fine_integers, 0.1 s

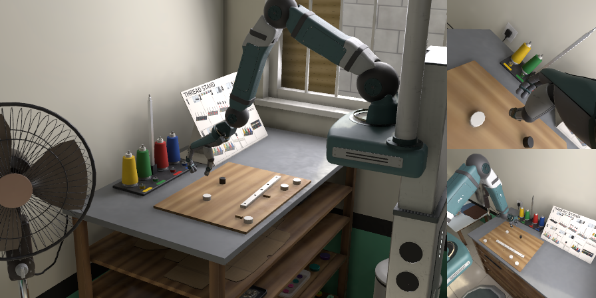R 612 24 87, 6 3 -100, 100 -2 5, 35, tips 15 22 124, 24 72 126, 6 72 125. Base. Camera -328 1674 846, 43 -84 -34, -89 -46 0
61212,2397,8652,22315,21829,923,3451,1511,2203,12441,2361,7154,12560,638,7153,12548,0,0,0

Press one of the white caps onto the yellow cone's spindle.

57634,5596,6442,21260,22707,720,3455,1494,2191,12444,2369,7154,12494,635,7146,12482,14,0,-1
